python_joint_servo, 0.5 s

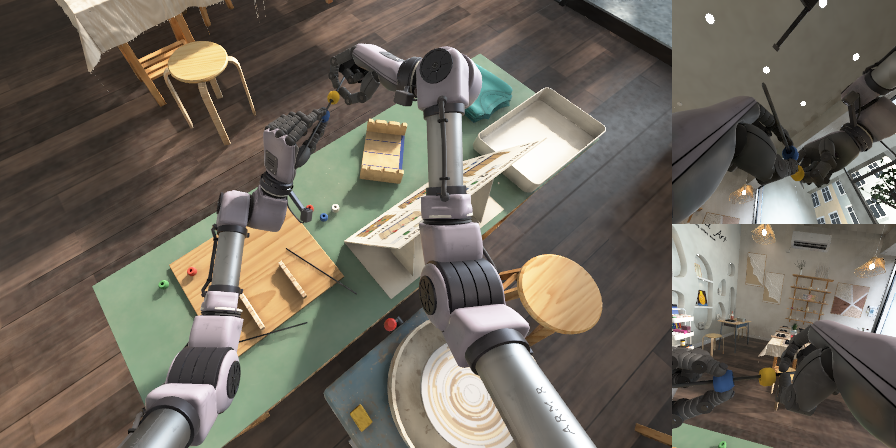R joints 53 -8 67 48 -70 -17, 723 -1 352, 8 67 -74, 76 44 47, 0, tips 15 38 108, 21 53 109, 5 44 67, -12 42 59, -27 39 54. L joints 26 -3 68 150 -54 -126, 650 30 357, 72 -65 23, 10 -23 -97, 9, tips 15 -28 124, 21 -58 126, 5 -45 62, -12 -43 56, -28 -40 51. Torso joints 555. Base. Head 0 65. Camera 221 0 806, 43 0 -90, 0 -100 0
right.servo_j([0.922, -0.147, 1.173, 0.838, -1.226, -0.303])
right.gripper.move(0.000)
right.move_thumb(0.015, 0.038, 0.108)
right.move_index(0.021, 0.053, 0.109)
right.move_middle(0.005, 0.044, 0.067)
right.move_ring(-0.012, 0.042, 0.059)
right.move_little(-0.027, 0.039, 0.054)
left.servo_j([0.459, -0.048, 1.195, 2.622, -0.950, -2.192])
left.gripper.move(0.009)
left.move_thumb(0.015, -0.028, 0.124)
left.move_index(0.021, -0.058, 0.126)
left.move_middle(0.005, -0.045, 0.062)
left.move_ring(-0.012, -0.043, 0.056)
left.move_little(-0.028, -0.040, 0.051)
torso.move(0.555)
base.move(0.000, 0.000, 0.000)
head.move(0.000, 1.128)

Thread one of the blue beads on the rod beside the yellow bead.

right.gripper.move(0.005)
right.move_thumb(0.016, 0.032, 0.108)
right.move_index(0.022, 0.060, 0.109)
right.move_middle(0.005, 0.044, 0.074)
right.move_ring(-0.011, 0.040, 0.066)
right.move_little(-0.027, 0.038, 0.058)
left.gripper.move(0.000)
left.move_thumb(0.017, -0.040, 0.122)
left.move_index(0.020, -0.047, 0.121)
left.move_middle(0.005, -0.045, 0.063)
left.move_little(-0.027, -0.040, 0.051)
